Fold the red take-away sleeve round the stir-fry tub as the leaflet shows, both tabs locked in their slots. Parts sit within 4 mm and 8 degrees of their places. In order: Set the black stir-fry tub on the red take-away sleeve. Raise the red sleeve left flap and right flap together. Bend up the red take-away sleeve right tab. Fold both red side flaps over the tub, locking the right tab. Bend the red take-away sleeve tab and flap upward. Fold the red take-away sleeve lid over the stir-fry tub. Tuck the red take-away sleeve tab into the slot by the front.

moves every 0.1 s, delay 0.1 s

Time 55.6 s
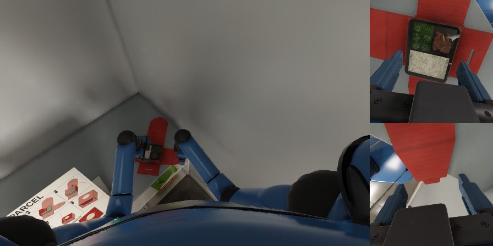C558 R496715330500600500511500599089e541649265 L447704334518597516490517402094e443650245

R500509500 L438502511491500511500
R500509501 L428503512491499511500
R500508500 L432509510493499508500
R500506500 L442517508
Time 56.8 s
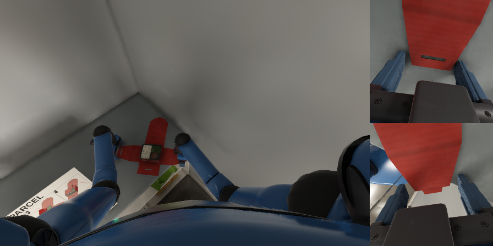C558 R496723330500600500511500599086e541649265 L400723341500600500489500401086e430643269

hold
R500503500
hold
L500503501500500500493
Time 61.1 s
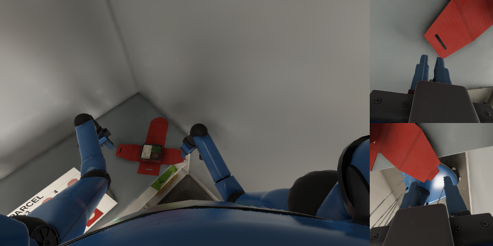C558 R500707330475596493577525559041e546650261 L394706341519598491564480425007e421638277

R498510500493532509500 L496516500493468495500
R496512500493532508500 L498519500493467495500
R494514500493533508500 L499521500493467495500
R495511500495525507500 L500517500495475496500
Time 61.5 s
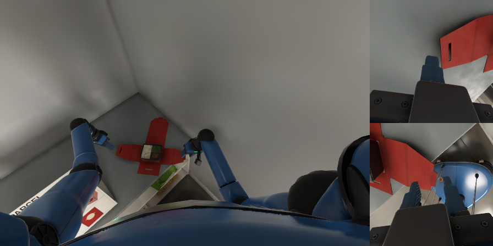C558 R500711330461592498590538520041e549650255 L393713342531595492587469461000e415633282

R498504500498512504500 L500507500498488498500
hold
hold
hold
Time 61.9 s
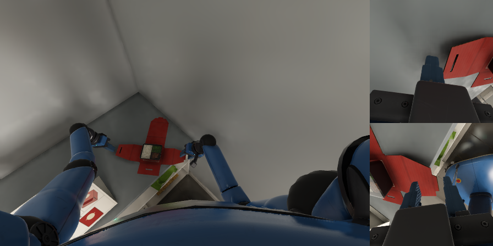C558 R498715330455589505588546490041e550650252 L393718342537593496592462491000e412631284

R496506499500500501486
R492508498500501501478
R492493499
R494475500500500500469
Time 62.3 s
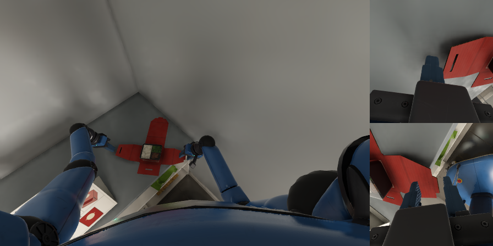C558 R496717330454588505588547489041e550650253 L393718342537593496592463490000e412631283

R492469500500500499500
R489470500500500496476
R486473502499500494500
R483476502499500493500
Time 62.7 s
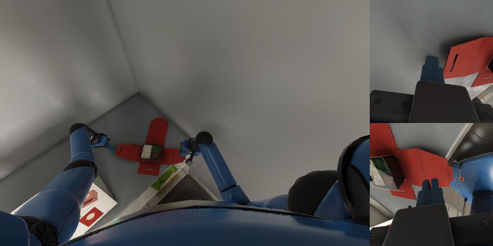C558 R493705330456590506589544489000e550650253 L393718342537593496592463490000e412631284

R485481502499500494500
R489487502499500496500
R494493501
R498497500500499497500
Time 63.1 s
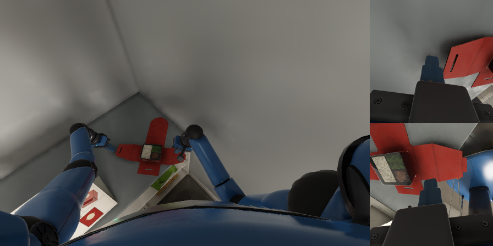C558 R486696331464593504593536488000e547650259 L393718341537593496592463490000e412631283

R502501499499500492500
R506504499498500487500
R507506499498500485500
R507507500498500485500
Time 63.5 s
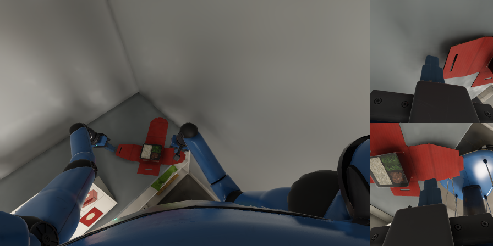C558 R486696331473596503595527488000e544649262 L392718342537593496592463490000e412631284

R507508500499500486500
R508508499499500486500
R508508498498500485500
R507509498498500485500
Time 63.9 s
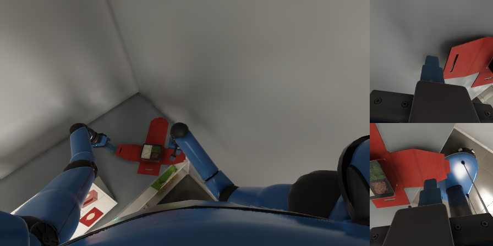C558 R490700330498600501599502488000e540648266 L393718341537593496592463490000e412631283

R506509499498500486500
R505509500498500486500
R505509500498500485500
R505509499498500485500
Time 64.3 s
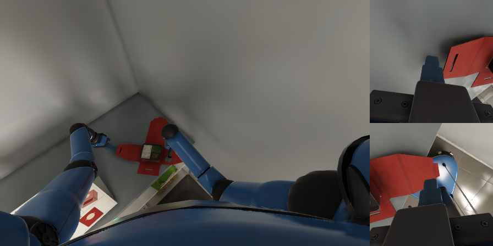C558 R493704330520598497597479488000e533646271 L393718342537593496592463490000e412631284

R505510499499500486500
R504510499499500486500
R504510499498500486500
R503510500498500486500
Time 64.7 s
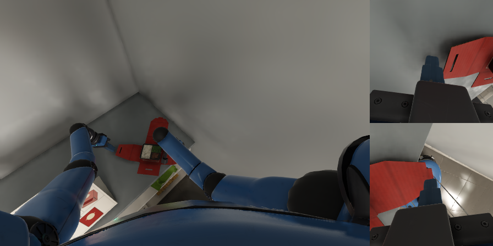C558 R495709330542591495590458489000e526643276 L393718342537593496592463490000e412631283

R502511500498499486500
R502510500499500487516
R502505499500500492500
R501501499
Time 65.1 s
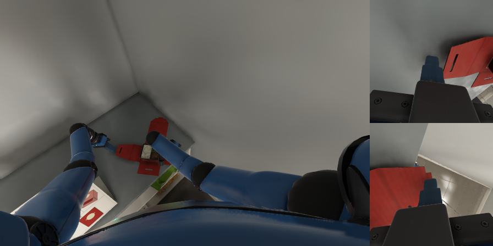C558 R497714330561579493579439490000e515637284 L393718342537593496592463490000e412631283

hold
hold
hold
hold
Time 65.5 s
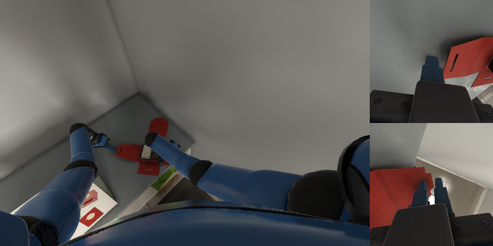C558 R497714330562578493577437490016e514636285 L393718342537593496592463490000e412631284

hold
R495491501500500507500
R491481501501500514500
R496480499502500518493
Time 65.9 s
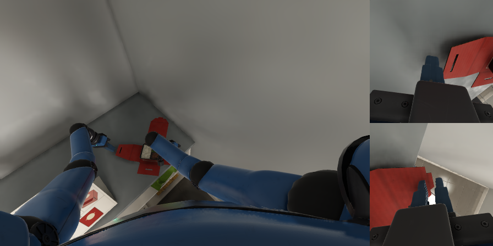C558 R496713330559581493580441490016e517638283 L393719341537593496592463490000e412631283

R506486498502500521500
R513489498503500524500
R514490498503500525500
R518498497503500528491
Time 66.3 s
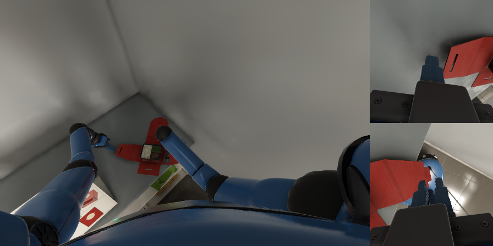C558 R497706330530595497595469489009e532646272 L393718342537593496592463490000e412631284

R526513497504500536500
R520527497505500538500
R502537499504500534500
R492533501503500524500
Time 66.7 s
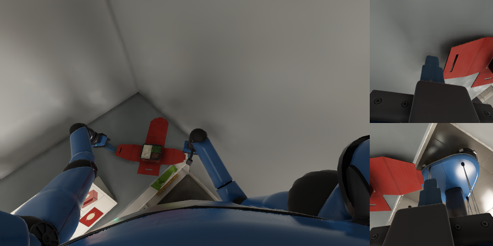C558 R505710328480598502597520488000e549650254 L393718342537593496592463490000e412631283

R494517501
R498504500501500502500 L499501501
R499500500
hold
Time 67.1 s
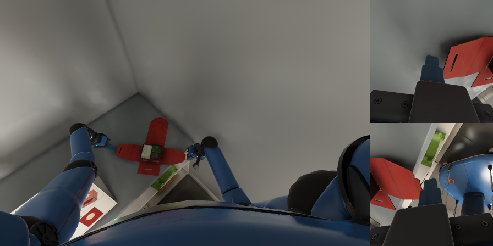C558 R503719329460591504591541489000e551650251 L393718341537593496592463490000e412631283

R500496500
R500490502
R497487502500499501520
R493488502
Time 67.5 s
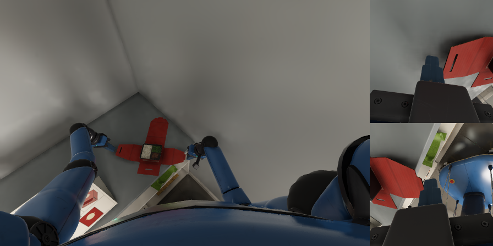C558 R503717329460591505591541490000e550650251 L393718342537593496592463490000e412631284

R490492502500500502536
R489497501
R491503500501500503500
R494509500501500504500
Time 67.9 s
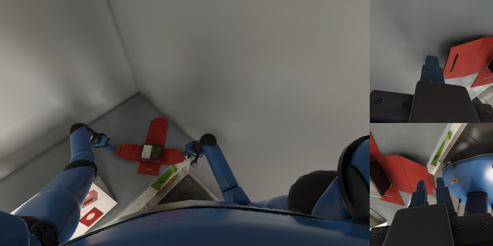C558 R499714330457590505590543490026e550650252 L393718342537593496592463490000e412631284

R494511500500500503500
R493508501500500502500
R493505501
R493503501
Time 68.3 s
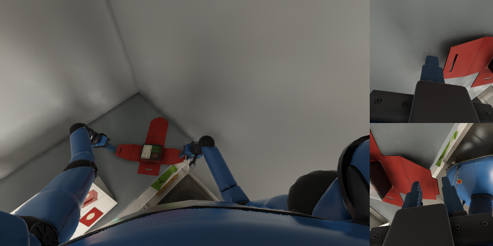C558 R496718330453588505588547490036e550650253 L393718342537593496592463490000e412631284

hold
R499500500
R500499500
hold
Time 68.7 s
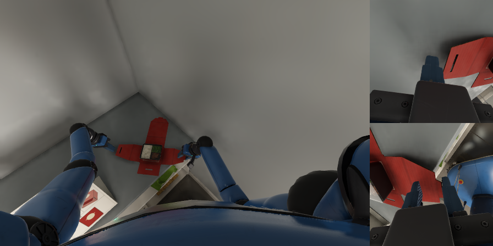C558 R494718330453588505588547490036e549650254 L393718342537593496592463490000e412631284

hold
R500495500500500500497
R499489499500500500492
R498484499
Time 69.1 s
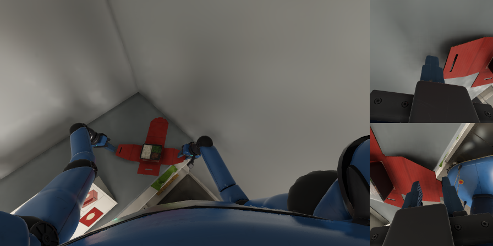C558 R494717330453588505588547490036e549650254 L393718342537593496592463490000e412631284

R497480500500500500484
R496478500
R494479500500500499489
R492480501500500497500
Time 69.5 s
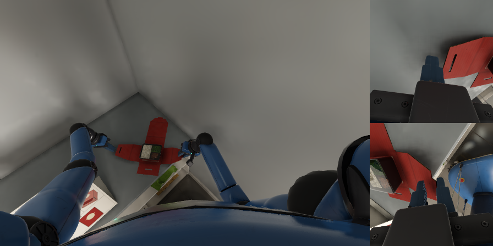C558 R493709330453588505588547490020e550650253 L393718342537593496592463490000e412631284

R491480502499500496490
R490482502499500495500
R489485501499500493500
R490486501499500494500
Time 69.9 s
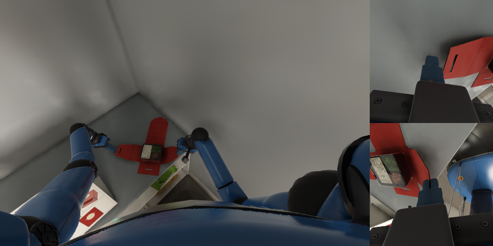C558 R489701331459591505590541490001e548650256 L393718342537593496592463490000e412631284

R492488501
R494493500500500498500
R497496500500500498500
hold
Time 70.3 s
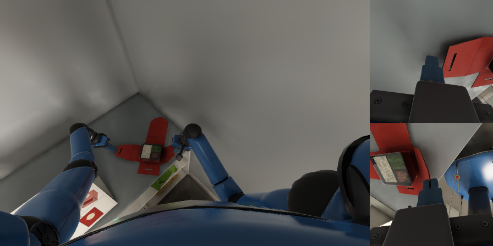C558 R485696331465594504593535490001e546650260 L393718342537593496592463490000e412631284

hold
hold
R504503499499500493500
R507506499498500486500
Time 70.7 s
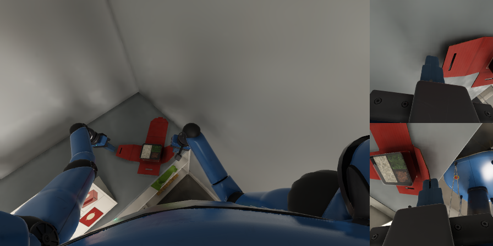C558 R485696331467594504594533490001e545649260 L393718342537593496592463490000e412631284

R507506499498500485500
R508507499498500485500
R508507499498500485500
R507508499498500485500
